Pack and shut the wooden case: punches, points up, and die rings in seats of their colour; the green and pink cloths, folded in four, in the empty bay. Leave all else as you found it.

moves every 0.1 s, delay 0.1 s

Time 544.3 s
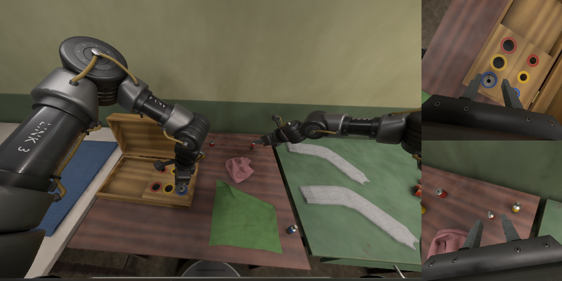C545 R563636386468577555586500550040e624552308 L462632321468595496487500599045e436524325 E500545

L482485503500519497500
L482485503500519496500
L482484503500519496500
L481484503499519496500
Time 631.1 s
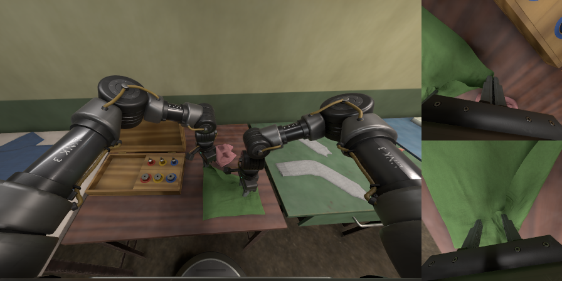C545 R535658327501600496487504599041e586556328 L492646352500600501449499586002e443547329 E500545

R499501506
R499501505500500500492
R500501504
R500500505500500500494
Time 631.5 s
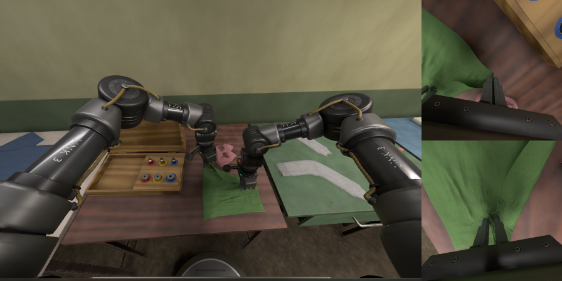C545 R535658329500600495487505599012e585556328 L492646352500600501449499586002e443547329 E500545

R500500506500500500494
R499500507
R499499505
hold
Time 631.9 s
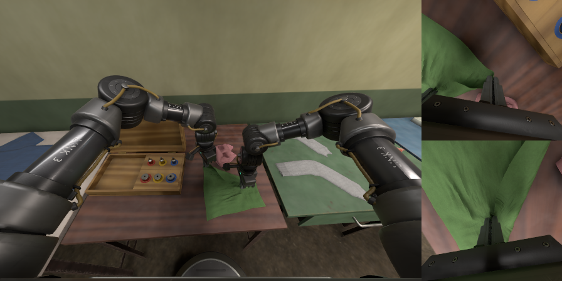C545 R534658331500600495487505599004e585556328 L492646352500600501449499586002e443547329 E500545

R500498501
R500496500
hold
hold
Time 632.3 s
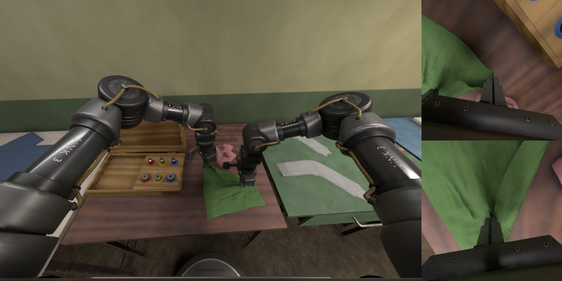C545 R534657332500600495487505599004e585555328 L492646352500600501449499586002e443547329 E500545

hold
R500504500503500500500
R500507499506500501512
R501506496
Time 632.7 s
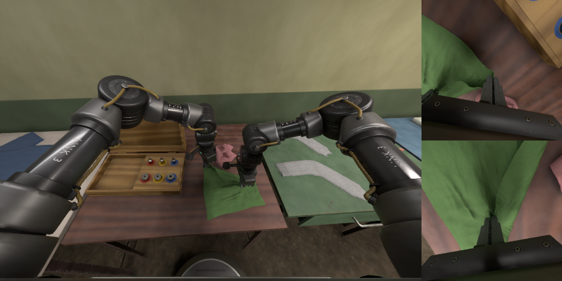C545 R534659332500600499487501599004e586556327 L492646352500600501449499586002e443547329 E500545

R501502493502500500526
R501502491
R501502492500500500517
R501502492
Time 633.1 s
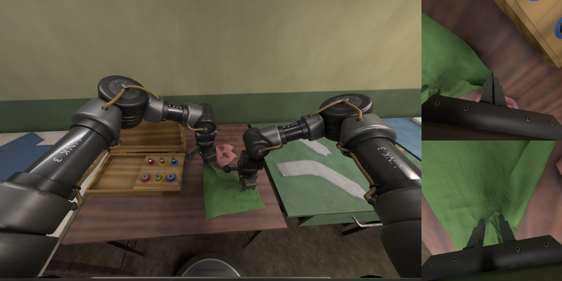C545 R535659329500600501487499599041e586557327 L492646352500600501449499586002e443547329 E500545

R501502493500500500510
R501502493
R501502494
R501502496
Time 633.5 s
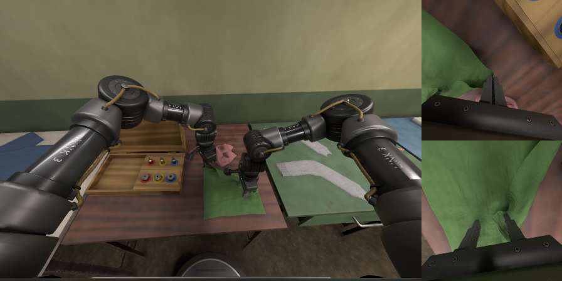C545 R535659326500600502487498599051e587557327 L492646352500600501449499586002e443547329 E500545

hold
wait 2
R501501499496500499500 L500496496500502500500
R501499499492500499500 L501492492500504500500
R501498500490500499500 L502488488500506500500
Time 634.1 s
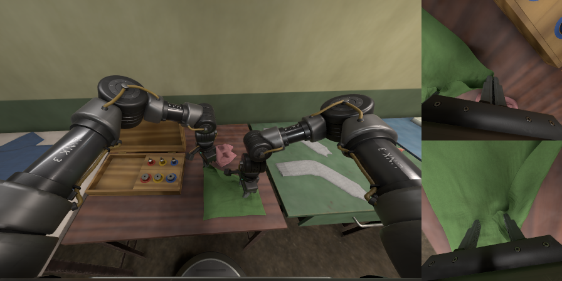C545 R535659326500600499487501599051e586557327 L492646351500600501450499587002e442545329 E500545

R501497499491500499500 L502488485499506500500e499485498
R504498495494499499500 L502486482499507500500e498484498
R506499491497497499500 L502486480500508500500
R509500488499496500500 L502487479500508500500
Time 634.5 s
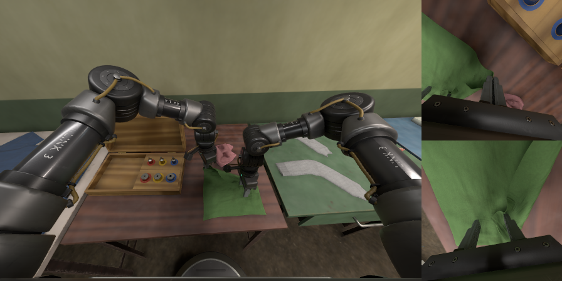C545 R536657325501599489486511598051e587556327 L493640345500600500458500591002e441539328 E500545

R509500487500495500500 L502490477500508500500
R510500486500495500500 L502491477500508501500
R509500486500495500500 L502492477500508501500
R509500486500496500500 L502494477499507500500
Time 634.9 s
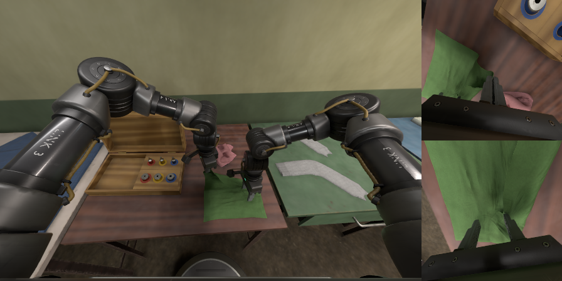C545 R540657320502599489479511597051e590556326 L493636336500600501469499595002e441536328 E500545

R509500487499496500500e505496499 L502495479499506500500
R509500488499495499500e503497499 L501496483500506500500
R507500490500496499500e503499499 L501496487500505500500
R504501492500498500500e503501499 L501498493
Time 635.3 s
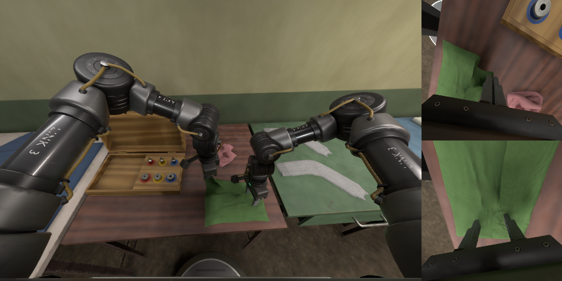C545 R543657315503599489473512596051e592555326 L494634328500600501477499597002e441534327 E500545

Re501500500
hold
hold
hold
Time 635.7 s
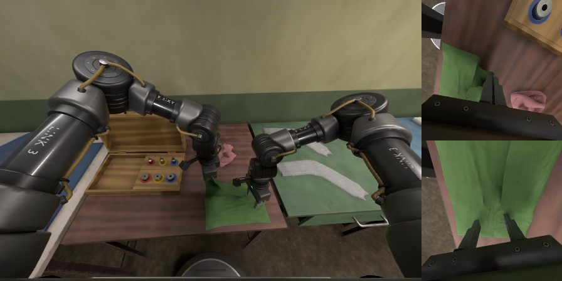C545 R544657313503599489472512595051e592555326 L494634327500600500478500598002e441534327 E500545

hold
R500501503500500500487 L500500499
R499501506500500500477
R498501507
R498501506500500500487
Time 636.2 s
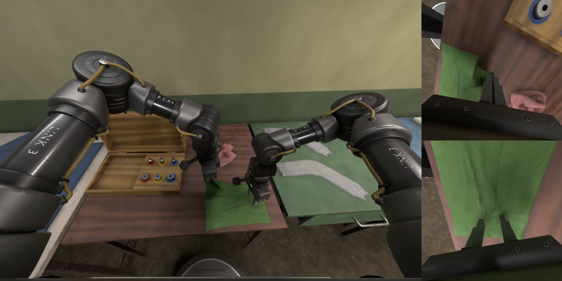C545 R543658315503599489472512595028e592555326 L494634327500600500478500598002e441534327 E500545

R498501506
R498501505500500500493
R498500505
R499500504500500500487
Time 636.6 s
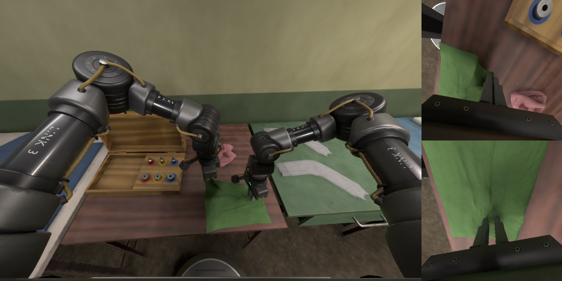C545 R543658317503599489472512595013e591555326 L494634327500600500478500598002e441534327 E500545

R498500506
R498500506
R498499504
hold
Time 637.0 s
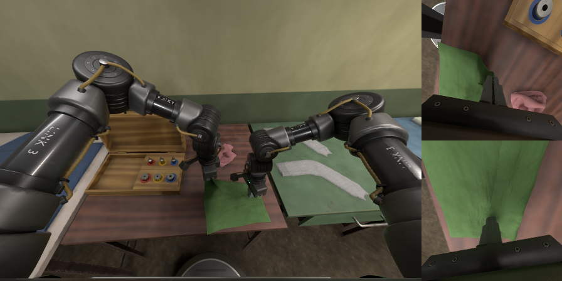C545 R542658319503599489472512595000e590555326 L494634327500600500478500598002e441534327 E500545

R500497500
R500496500
hold
R500499500
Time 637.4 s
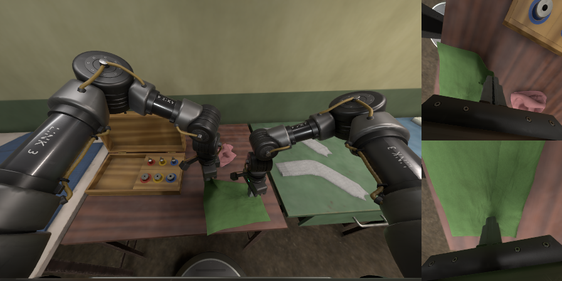C545 R542657320503599489472512595000e591554326 L494634327500600500478500598002e441534327 E500545

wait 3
R499495502499500502530 L500490502500501500500
R497489503499501506500 L500479504500502500500
R494481505498502511500 L499464508500503500500e495472493
R493475506497503514500 L499455509500504500500e495466490
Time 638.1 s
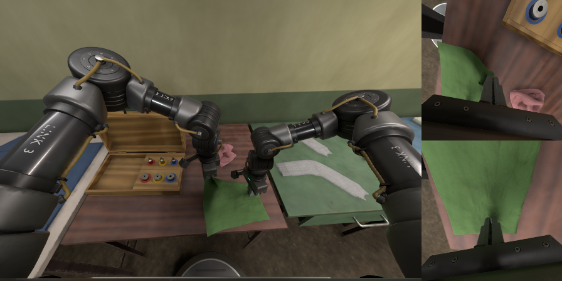C545 R541654320498599488472511595018e596552324 L494629328500600500480500598002e440528326 E500545

R492469508497503517500 L500448511500505500500e494461487
R491467508497504518500 L500447511500505500500e495463486
R491467508497504519500 L499447511500504500500e496464484
R490466509497504519500 L499447511500504500500
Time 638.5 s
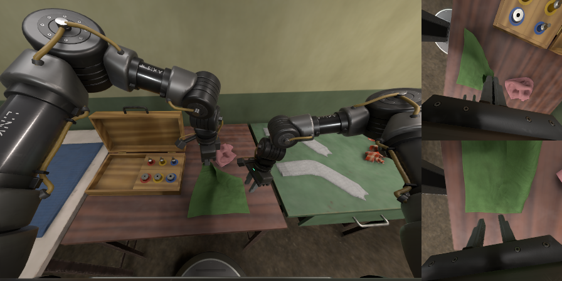C545 R538642324475595484474509596030e610549317 L494608333500600500486500599002e437514320 E500545

R490466510498504519500 L499447511500505501500
R491466510498504518500 L500447511500505500500
R491466510498505519500 L499446511500505500500
R491466510498505519500 L499447511500504500500e508465475
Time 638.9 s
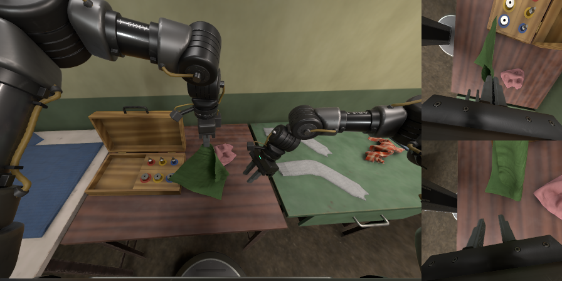C545 R534628327450585483478506597030e622548309 L494587337500600500492500600002e437501313 E500545

R491465510498504519500 L499448511500504501500e514463470
R492464509498504519500 L500450511500504501500e516468471
R492465509498505519500 L500461508500504500500e513479480
R492465510499505519500 L500473506
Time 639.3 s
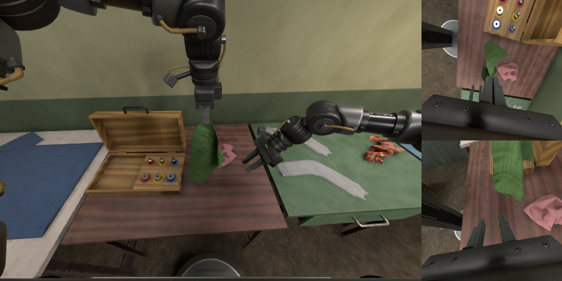C545 R531614331429569485483503598030e630551303 L494566342500600500498500600002e442488303 E500545

R492465511499505518500 L499487504
R492465511499505518500
R492464511499505519500
R493464511499505519500
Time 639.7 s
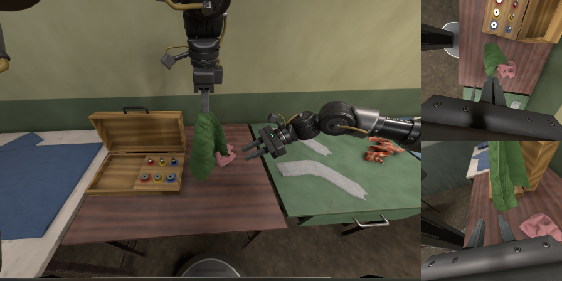C545 R528600336413549490489501599030e635556297 L494561343500600500499500600002e444487301 E500545

R493464510500505519500
R494464510500505519500e506510493
R494466510500505518500e504512494
R494469510500504516500e502512496
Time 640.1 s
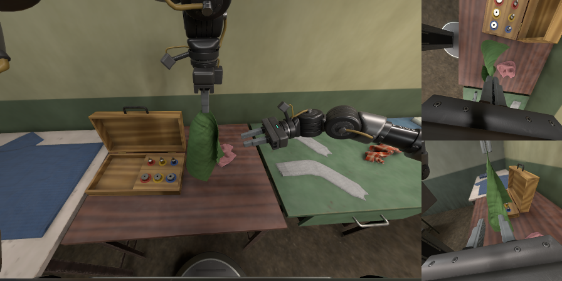C545 R525585340403525496495500600030e637560294 L493561343500600500499500600002e444487301 E500545

R496476507500503513500e500511499
R498483504500502509500 L500500500500501500500
R499491502
R499496501500501502500
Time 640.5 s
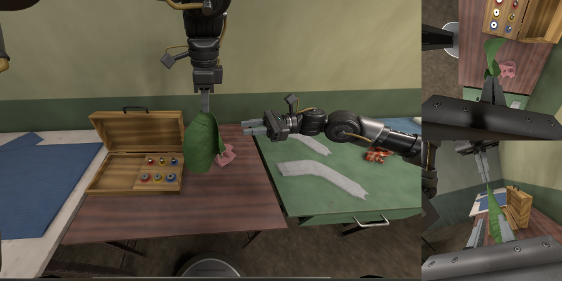C545 R524576342400510499499500600030e638562293 L494561343500600500500500600002e444487301 E500545

L499500499
hold
hold
hold
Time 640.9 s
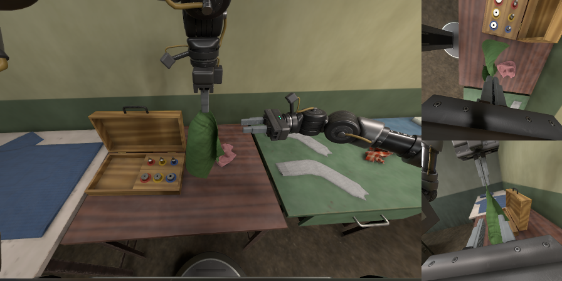C545 R524576343400509500500500600030e638563293 L493561343500600500500500600002e444487301 E500545

hold
R499501499
hold
hold
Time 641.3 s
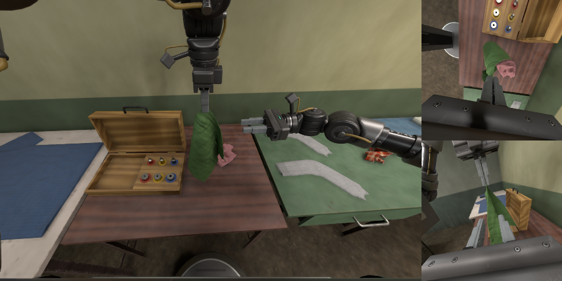C545 R523576342400509500500500600030e638563293 L493561343500600500500500600002e444487301 E500545

hold
hold
hold
hold
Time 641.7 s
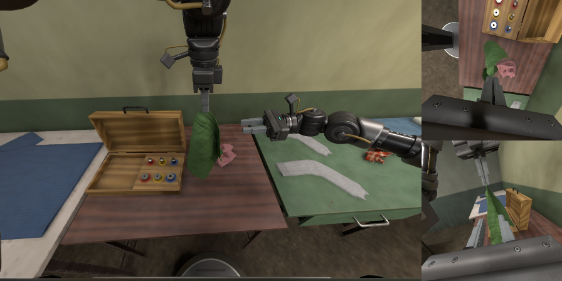C545 R523576342400509500500500600030e638563293 L493561343500600500500500600002e444487301 E500545

hold
hold
hold
hold
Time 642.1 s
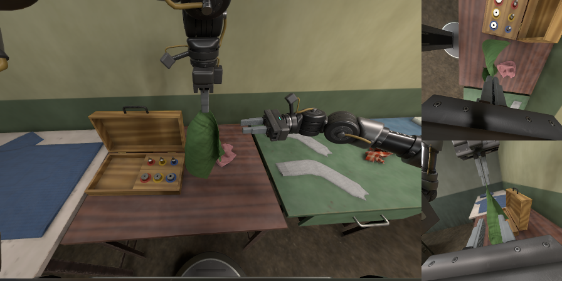C545 R523576342400509500500500600030e638563293 L493561343500600500500500600002e444487301 E500545

hold
hold
hold
hold
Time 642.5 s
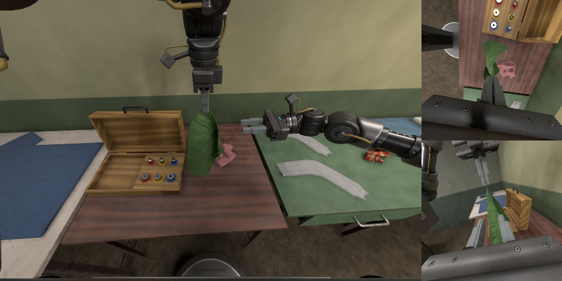C545 R523576342400509500500500600030e638563293 L493561343500600500500500600002e444487301 E500545

hold
hold
hold
hold
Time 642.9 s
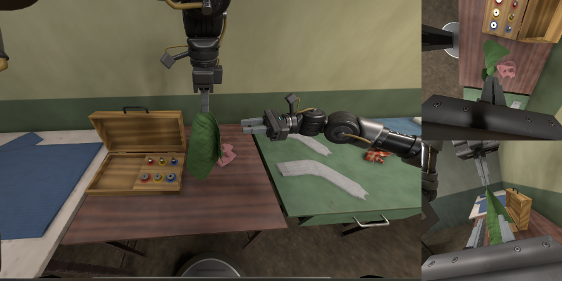C545 R523576342400509500500500600030e638563293 L493561343500600500500500600002e444487301 E500545

hold
hold
hold
hold
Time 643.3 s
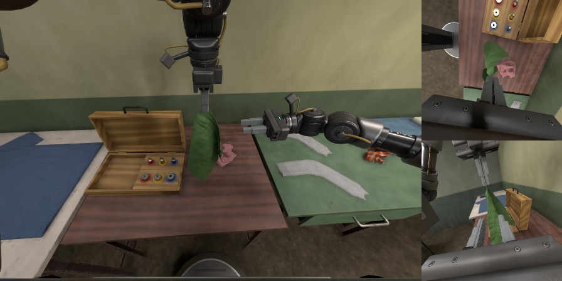C545 R523576342400509500500500600030e638563293 L493561343500600500500500600002e444487301 E500545

hold
hold
hold
hold
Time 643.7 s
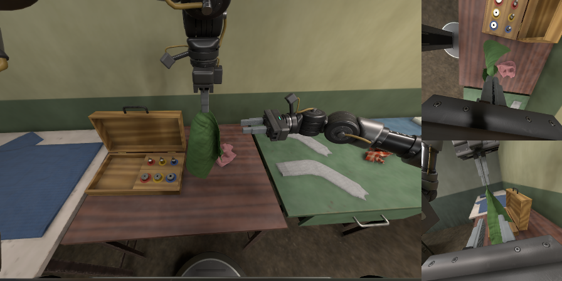C545 R523576342400509500500500600030e638563293 L493561343500600500500500600002e444487301 E500545

hold
hold
hold
hold
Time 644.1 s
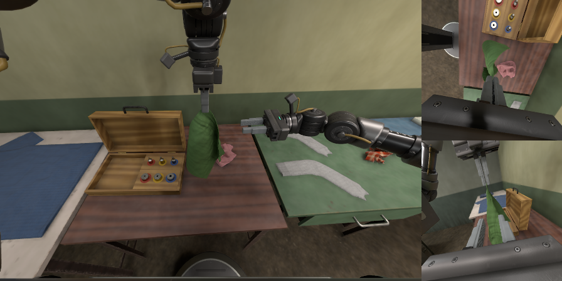C545 R523576342400509500500500600030e638563293 L493561343500600500500500600002e444487301 E500545

hold
hold
hold
hold
